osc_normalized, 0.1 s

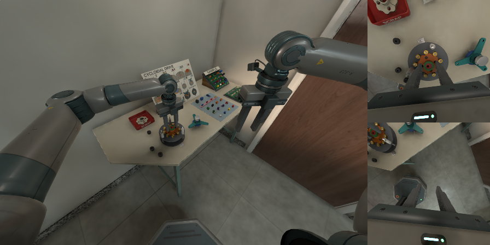R 439 -264 1008, 0 0 -100, 0 -100 0, 50. L 619 30 843, 0 0 -100, 49 -87 0, 44. Base. Camera 137 -7 1348, 71 -5 -70, -7 -100 0

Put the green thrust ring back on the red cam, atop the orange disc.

[0.000, 0.000, 0.000, 0.000, 0.000, 0.000, 0.22, 0.000, 0.001, 0.009, 0.000, 0.000, 0.000, 0.31, 0.000, 0.000, 0.000]
